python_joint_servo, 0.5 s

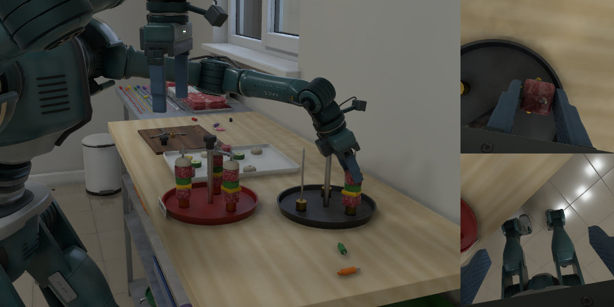R joints 116 29 -84 110 -62 98 -95, 346 -69 333, 0 0 -100, 0 -100 0, 110. L joints 76 32 -78 67 -127 75 60, 665 265 107, 43 19 -88, 39 -92 -1, 36. Torso joints 386. Base. Camera 603 -874 499, -18 94 -30, 98 19 0
right.servo_j([2.033, 0.505, -1.475, 1.924, -1.074, 1.718, -1.664])
right.gripper.move(0.110)
left.servo_j([1.320, 0.559, -1.353, 1.172, -2.219, 1.308, 1.046])
left.gripper.move(0.036)
torso.move(0.386)
base.move(0.000, 0.000, 0.000)

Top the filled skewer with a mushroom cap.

left.servo_j([1.346, 0.573, -1.343, 1.209, -2.206, 1.351, 1.050])
left.gripper.move(0.042)
